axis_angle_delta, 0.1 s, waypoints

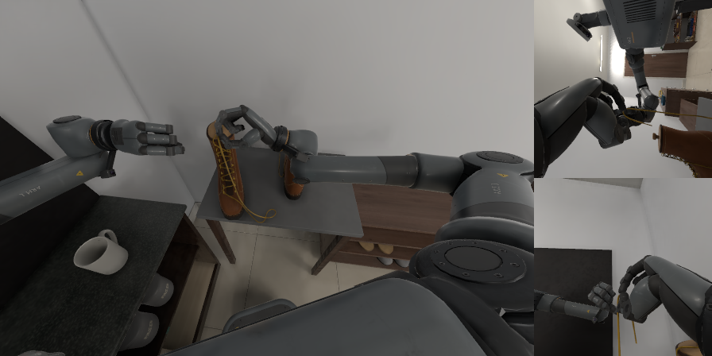R 475 -1 386, -8 98 -18, 51 19 84, 0, tips 17 39 108, 24 50 109, 6 45 65, -13 42 58. L 489 79 363, 18 -91 -38, 77 37 -53, 4, tips 18 -32 107, 25 -61 109, 6 -44 75, -13 -41 66. Base. Camera 125 -21 629, 62 -17 -76, -27 -96 0

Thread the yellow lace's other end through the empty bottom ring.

right position: 0.0 3.2 -1.1; rotation: 0.11 0.22 -0.97 1.1; gripper: 0.1; thumb: 0.1 0.4 -0.1; index: 0.0 -0.4 -0.2; middle: 0.0 0.0 0.0; ring: 0.0 0.0 0.0
left position: 0.3 -1.6 -1.3; gripper: 0.4; thumb: 0.0 0.0 0.0; index: 0.0 0.0 0.0; middle: 0.0 -0.1 0.0; ring: 0.0 0.0 0.0
base: 0.0 0.0 0.0
